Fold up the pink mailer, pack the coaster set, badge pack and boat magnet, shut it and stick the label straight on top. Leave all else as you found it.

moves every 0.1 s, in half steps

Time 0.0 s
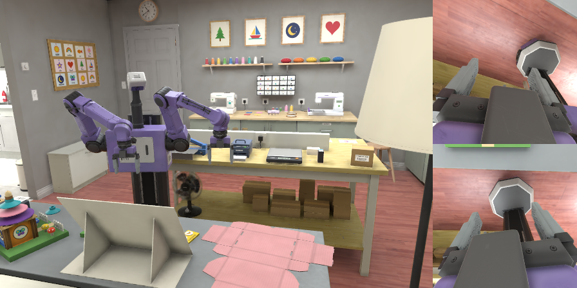C514 R389627612500600500400500504094e319543650 L503618612500600500400500504094e433540653

hold
R500494500 L500494500
R500480500e500482500 L500480500e500482500
R500460500e499464502 L500460500e500464500
R500444500e499448502 L500444500e499448502
R499436502e498442503 L499436502e501442503
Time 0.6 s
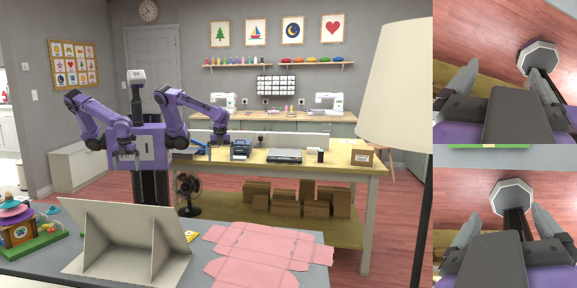C514 R389622612500600500400500504094e319539650 L503613612500600500400500504094e433536653

R500438500e499442502 L499436502e501442503
R500446500e500444500 L500446500e500444500
R500462500e502452497 L500462500e500452496
hold
hold
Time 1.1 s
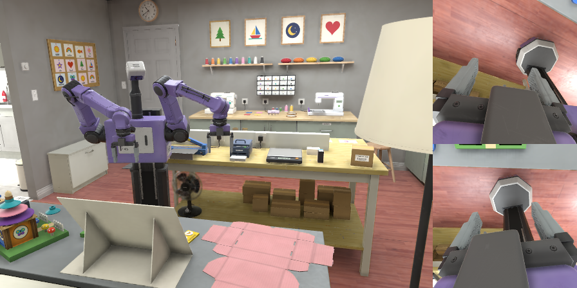C514 R389613612500600500400500504094e319529650 L503603612500600500400500504094e433526653

hold
hold
hold
B500500502
B500500507
R500500500 L500500500 B500500514
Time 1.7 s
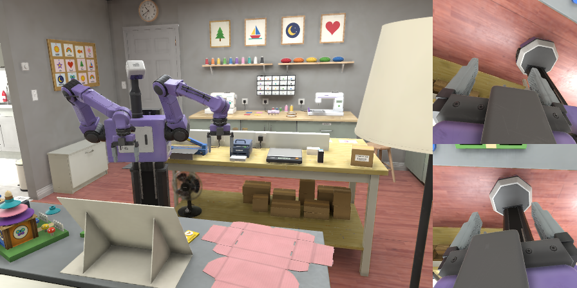C514 R389612612500600500400500503094e320528649 L503603613500600500400500503094e434526653

B500500522
B500500529
R502500501 L502500501 B500500536
B500500542
L501500503 B500500548
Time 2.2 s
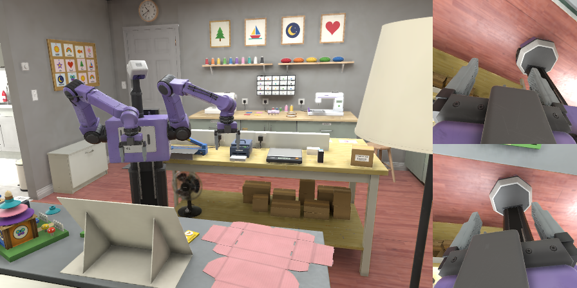C514 R399613613500600500400500492094e326528642 L513603626500600500400500492094e439526659

B500500553
L501500503 B500500559
B500500564
R502500501 B500500569
B500500573
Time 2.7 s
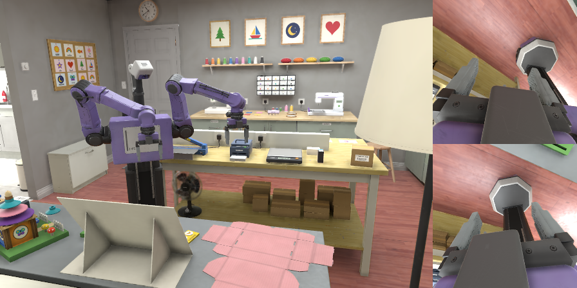C514 R419613618500600500405500470094e341528630 L526603656500600500405500470094e447525671

B500500577
L501500503 B500500579
B500500582
B500500584
B500500586
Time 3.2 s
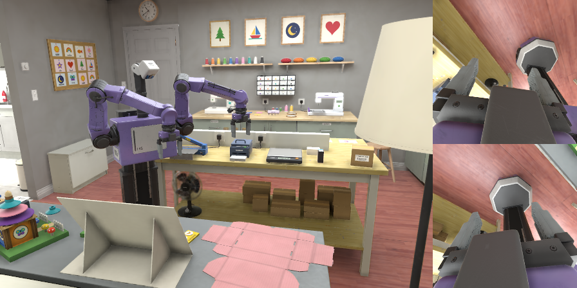C514 R442613631500600500418500443094e364528620 L534603699500600500417500444094e453525690

B500500587
B500500587
B500500586
B500500585
B500500584
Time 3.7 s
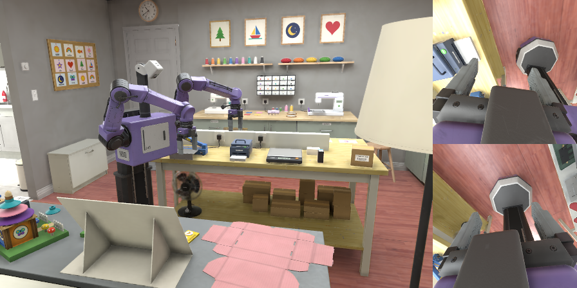C514 R462613652500600500440500420094e391528617 L527603746500600500439500421094e454525712

B500500581
B500500578
B500500575
B500500572
B500500567
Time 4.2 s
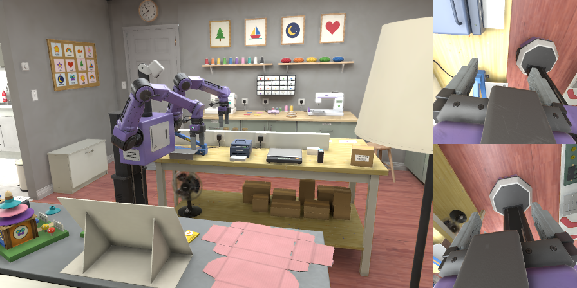C514 R473613675500600500465500406094e415528621 L509603783500600500464500407094e448525730

B500500562
L501498498 B500500556
B500500551
B500500545
B500500539
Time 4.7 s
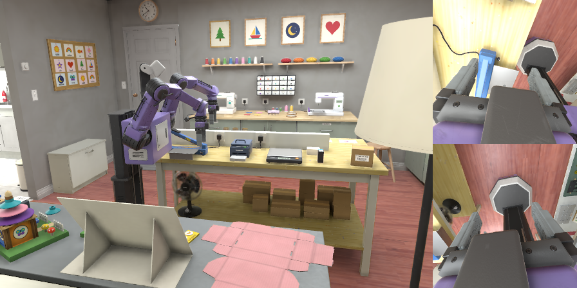C514 R476613693500600500484500401094e431528629 L490603806500600500484500401094e441525742

L501500498 B500500532
R499500497 B500500525
B500500518
L502500497 B500500511
hold
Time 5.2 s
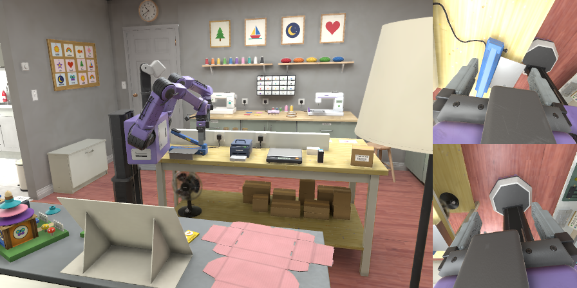C514 R477613701500600500493500400094e437528633 L481603815500600500493500400094e438525746

R501498498
hold
hold
hold
hold
B503500500
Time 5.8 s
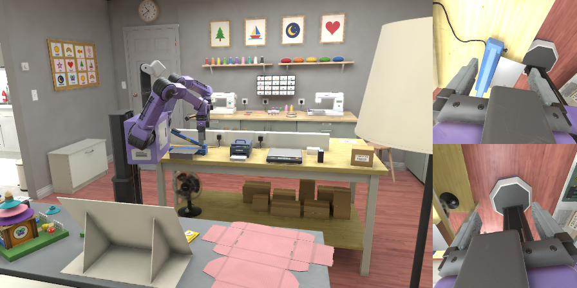C514 R477612700500600500493500400094e437528632 L481603815500600500493500400094e438526746

B509500500
B515500500
B521500499
B527500499
B533500498
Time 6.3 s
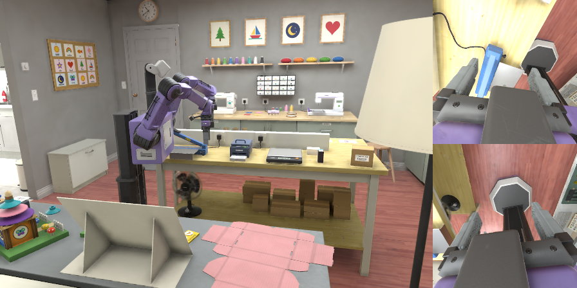C514 R485612700500600500493500400094e446528632 L490603814500600500492500400094e446526746

B538500498
B543500498
B548500498
B553500497
B557500497
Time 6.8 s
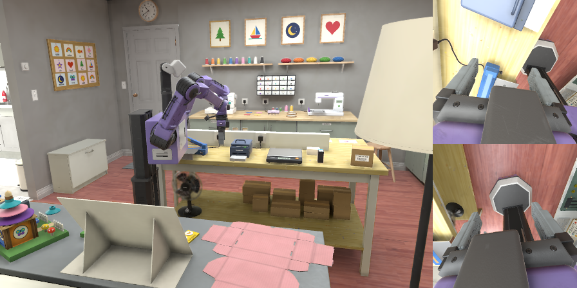C514 R509612697500600500492500400094e469528630 L514603811500600500492500400094e470526743

B561500497
B565500497
B568500497
B570500497
B572500497
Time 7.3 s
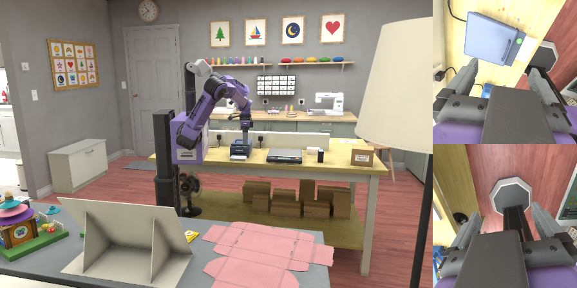C514 R544612693500600500491500400094e503528626 L550603807500600500491500400094e505526740

B573500496
B574499496
B575499496
B576500498
B576500499
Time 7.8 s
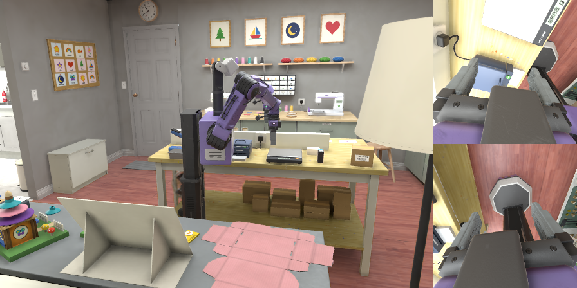C514 R583612688500600500490500401094e541528622 L591603802500600500489500401094e545526735

B575500497
B573500496
B571500497
B569500497
B567500497
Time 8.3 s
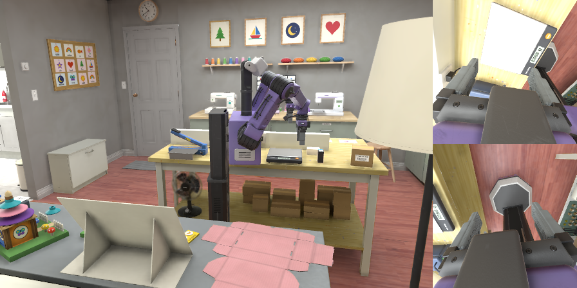C514 R622612683500600500489500401094e579528617 L631603797500600500488500401094e584526731

B564500497
B560500497
B556500497
B551499497
B547499497
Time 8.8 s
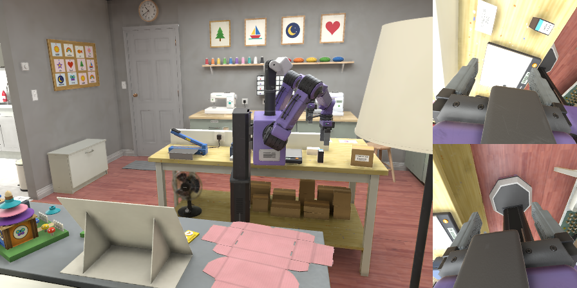C514 R653613678500600500487500401094e609528613 L663603792500600500487500401094e616526726

B542500499
B537500501
B531500500
B525500499
B519500499
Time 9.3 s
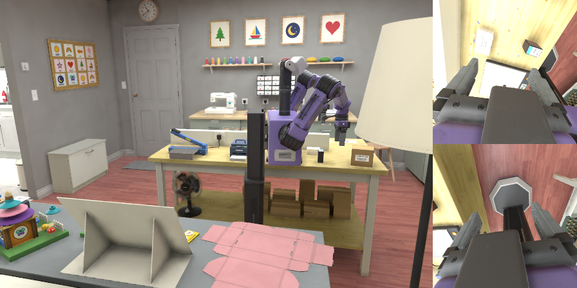C514 R671613676500600500487500401094e627528610 L682603789500600500487500401094e635526724

B514500499
B508500500
B503500499
B500500495
B499500488
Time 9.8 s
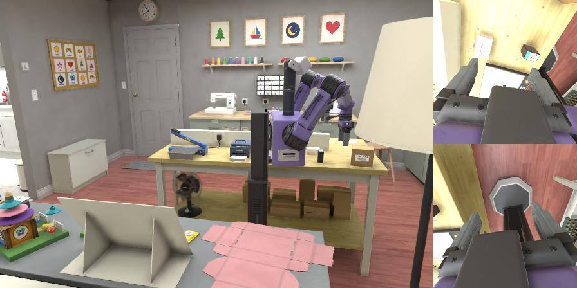C514 R675612675500600500487500401094e631528609 L687603788500600500486500401094e639526723

B499500481
B500500475
L502500497 B500500469
B500500462
R498500499 B500500456
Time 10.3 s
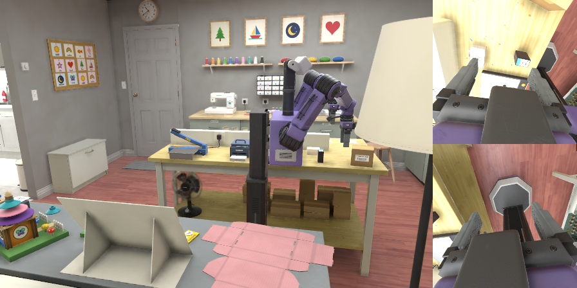C514 R674612666500600500477500403094e623528605 L696603778500600500477500403094e642526717

B500500451
R499500497 L501498498 B500500446
B500500441
L501500498 B500500436
B500500432
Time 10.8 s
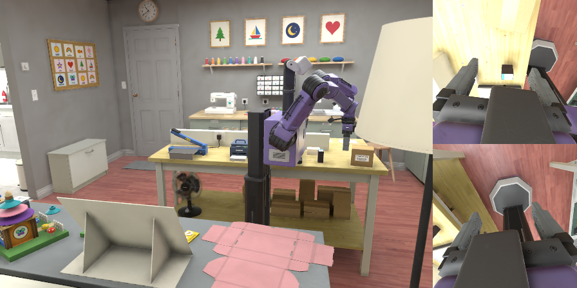C514 R668612648500600500457500410094e607528599 L714603753500600500457500410094e648526705

B500500428
R498500499 B500500424
B500500421
B500500419
B500500417
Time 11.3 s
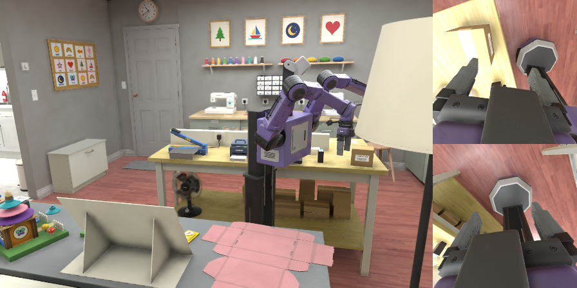C514 R655613626500600500434500425094e583528596 L728603714500600500434500425094e652526686

B500500414
L499498497 B500500413
B500500413
B500500413
L500500500 B500500413
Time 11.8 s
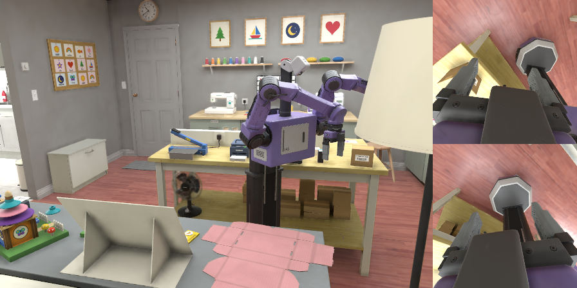C514 R634613607500600500414500450094e556528601 L731603667500600500413500450094e650526665

B500500414
B500500415
B500500417
B500500419
B500500422
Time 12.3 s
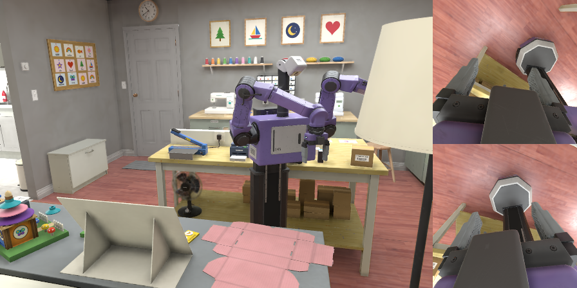C514 R609613595500600500402500479094e532528614 L720603623500600500402500479094e642526646

B500500426
L501500503 B500500430
B500500434
B500500438
B500500443
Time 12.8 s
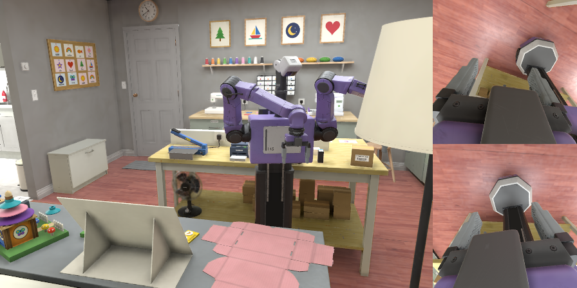C514 R586613592500600500400500504094e517528630 L700603591500600500400500504094e631526632

B500500448
B500500454
B500500460
L502500501 B500500466
B500500471
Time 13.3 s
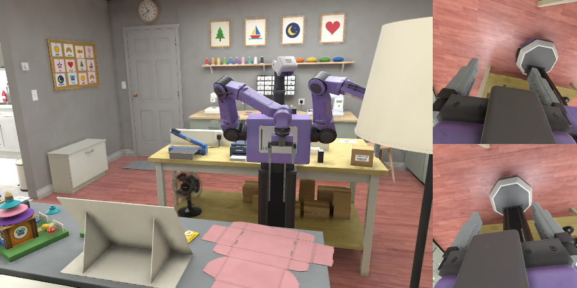C514 R571613593500600500402500520094e509528642 L684603573500600500402500521094e622526626

B500500478
L502498501 B500500485
R503500499 L502500504 B500500491
hold
L502500501
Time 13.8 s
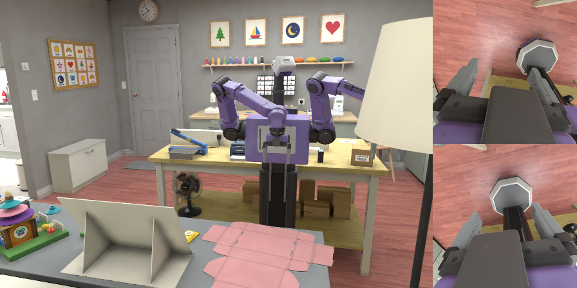C514 R567613594500600500403500526094e508528646 L678603568500600500403500526094e620526624

hold
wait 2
R500500500
R502500497498496499500
R507502488498490496500e492510486
R514506476495482493500e483520474
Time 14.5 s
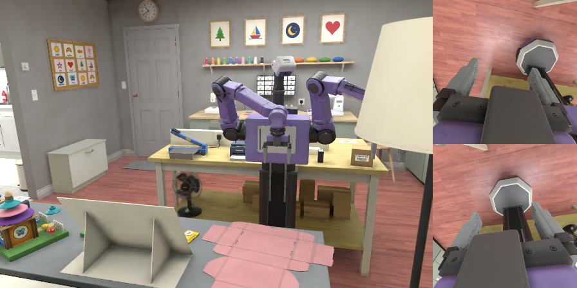C514 R568613593500600499403501524094e508529645 L679603568500600500403500526094e620525624

R521508461493472489500e473534459
R527510446488464486500e464546447
R531512432483458481500e459562436
R532514417478454478500e451576429
R530516402473452475500e445592428
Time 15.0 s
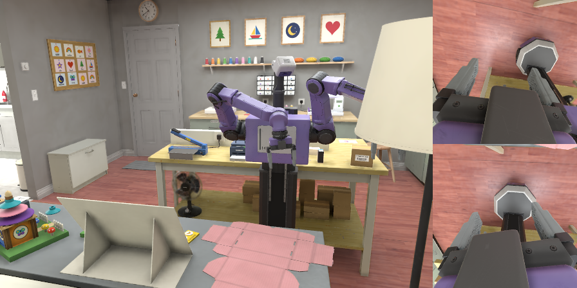C514 R573615583511599493401511500094e501538635 L679603568500600500403500526094e620526624

R524520389468452472500e442608429
R511526374463456472500e442622433
R494534364460460474500e442636441
R475544358457468479500e442644452
R451558355456476484500e447650464
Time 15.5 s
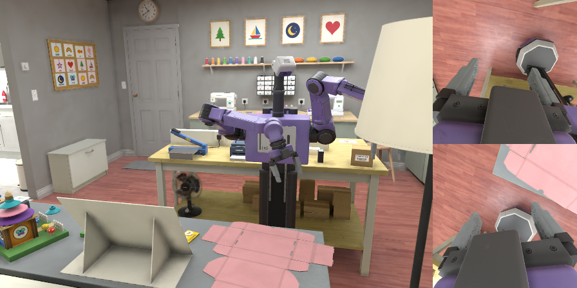C514 R575620559533592477409524466094e490561622 L679603568500600500403500526094e620525624

R427574360457484491500e449650480
R407590369460490497500e452650495
R391604385463494504500e459640504
R381612402469498510500e466632515
R378614424473502514500e472618521
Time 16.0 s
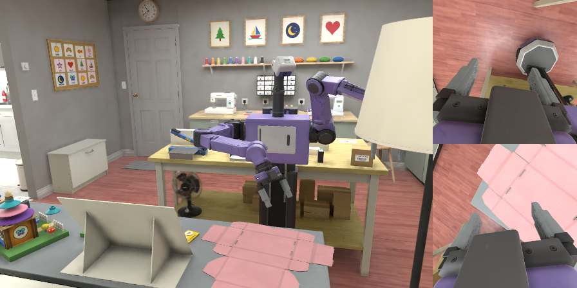C514 R558637534537583458413516453094e481590620 L679603568500600500403500526094e620525624

R383610443479504516500e475602527
R396600460484504516500e480580526
R414582473489502515500e486564524
R439560485493502512500
R463536492
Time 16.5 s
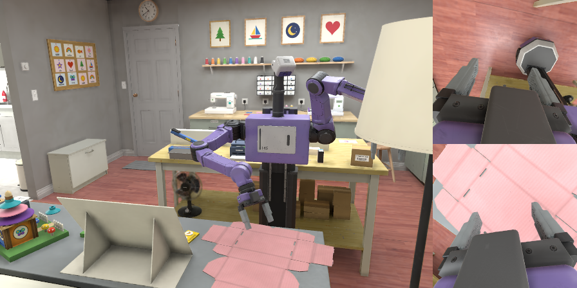C514 R539655525529581449412502453094e478606624 L679603568500600500403500526094e620525624

hold
R493506500
R497502501
hold
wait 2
L499504502502500501500
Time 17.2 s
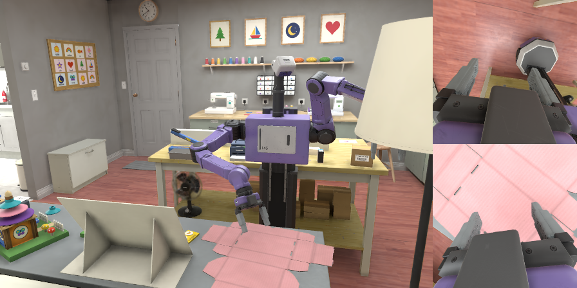C514 R536658525527581448411500454094e477607625 L679603568500600500403500526094e620525624

L494514506507502500500
L487530514516506500500e504504489
L479548525527510502500e508506479
L471564534537514503500e512510472
L465580547547518502500e513514461
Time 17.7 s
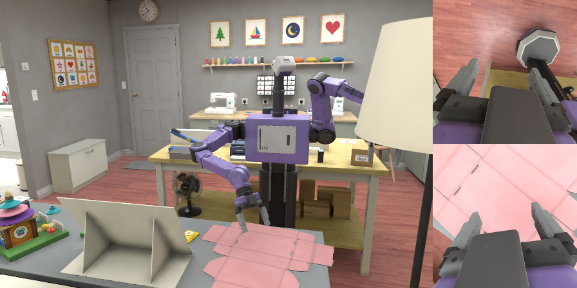C514 R536657525527581448411500454094e477607625 L676609571499599512405496530094e621526621

L460590560557524501500e516518454
L455596573566530502500e520522447
L454596587573536501500e524528440
L455592596579542500500e527534435
L458586603582548499500e529540431
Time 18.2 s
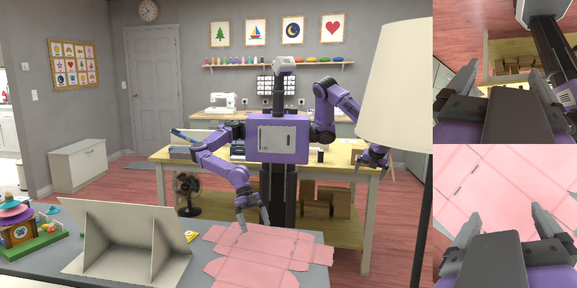C514 R536657525527581448411500454094e477607625 L667628586506584553412479543094e625531611

L462578605584556498500e531546428
L465568600582566499500e534554427
L470562591578574502500e535560428
L471556578571582505500e539566430
L470556559564588510500e540572431
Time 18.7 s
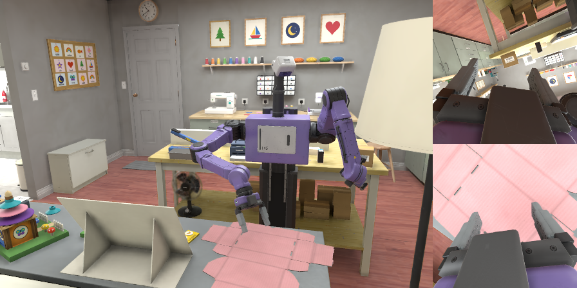C514 R536658525527581448411500454094e477607625 L660642605538545581435450558094e631542596

L465558540553594517500e546578434
L456566520540598526500e547582440
L439572501525598536500e550584446
L419578485509594545500e553586452
L394578471494588554500e558588460
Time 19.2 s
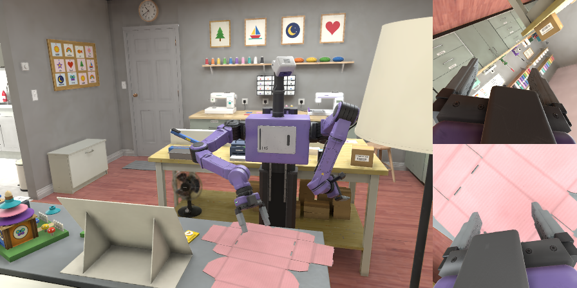C514 R536657525527581448411500454094e477607625 L651655610578535552489426567094e640558584

L371574459480578562500e561588466
L351560445467566571500e565588476
L338544433456560574500e561586480
L345534425452570569500e538586483
L356530429452590558500e503588483
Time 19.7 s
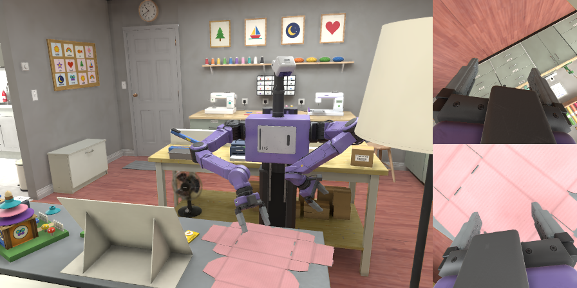C514 R536657525527581448411500454094e477607625 L624666599567574502552450569094e650575579

L360524446452604546500e472586484
L352514469452600546500e461582487
Re499498502 L349502485452572558500e476584493
L359490491455528576500e507584500
L379482485462486592500e538586506
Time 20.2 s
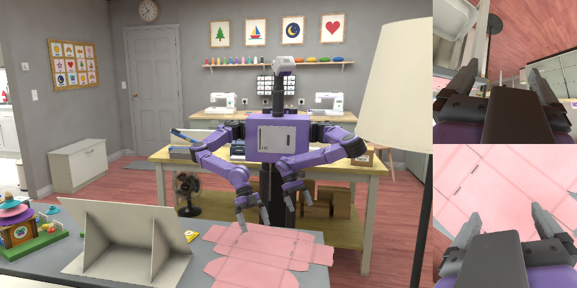C514 R536657525527581448411500454094e477607625 L595669592524582448593496537094e646591577

L405472472471458601500e558582516
L427466462477448598500e568574519
L447462455481446591500e567566523
L463462453484448583500e562556525
L476462454485454573500e555546525
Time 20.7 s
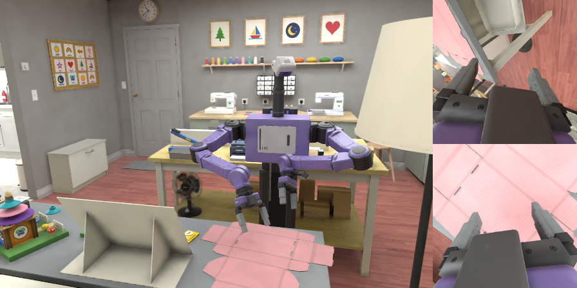C514 R536657525527581448411500454094e477607625 L580663584491576436559556558094e658605580

L486464457487460562500e549538524
L493468464489466551500e539530521
L498474468490472541500e529524517
L500480477492480530500e524520514
L502486485495488520500
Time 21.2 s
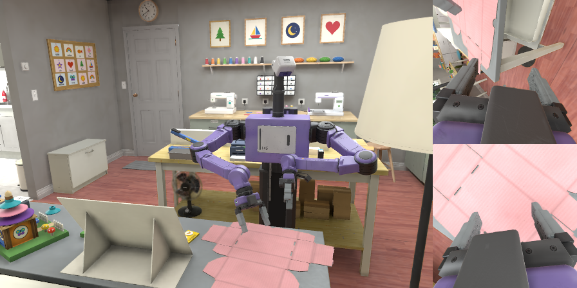C514 R536657525527581448411500454094e477607625 L579657577482566427522575563094e665612584

L501492491
hold
L500500500499498502500
L500500500
hold
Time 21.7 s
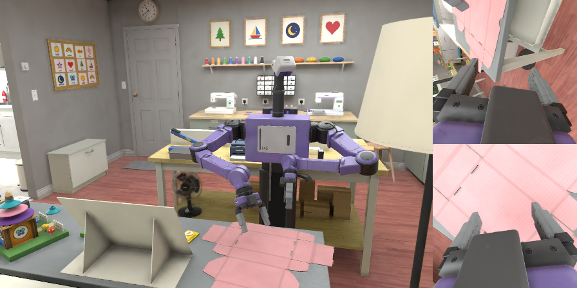C514 R536657525527581448411500454094e477607625 L579656576481564426516577562094e666612585

hold
R490540497499500502490
R482576492e509534505
R481588493e511540504
R489574496
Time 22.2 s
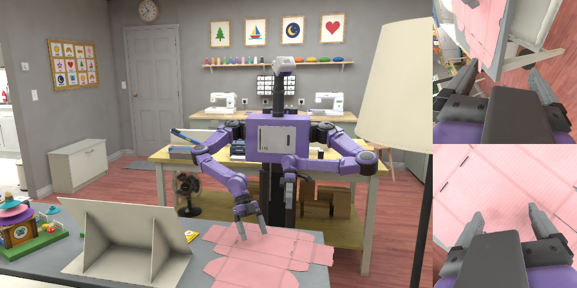C514 R534667524527581448411500454084e478610625 L579656576481564426516577562094e666613585

R496544500
hold
hold
R499516502502500501500
hold
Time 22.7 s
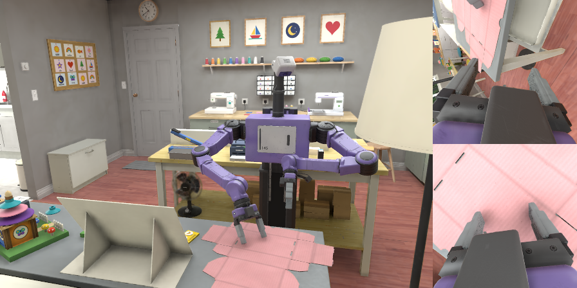C514 R534669524527580447411500454084e479612625 L579656576481564426516577562094e666612585

hold
R501516505502502501500 L497518498492500502484
R508516514503500502500 L494538499484500504500
R521516540509494505500 L492554498475500506500
R535518567516486509500e490496506 L489558498473500507500
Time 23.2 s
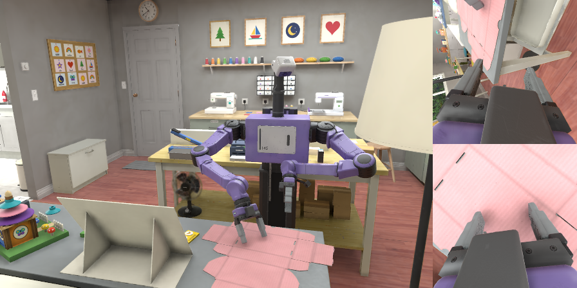C514 R535669526527581448411500454083e478612626 L578661576480557420514582555078e665615585

R547518590521480515500e490494506 L490552494473500507500
R552518600525476517500e494492503 L488546486474502505500e469518498
R553518603525474517500e496490500 L485532463479502504500e467488485
R549518598523474516500e499492497 L481520445486502504500
R537518575518480513500 L485506450492500502500
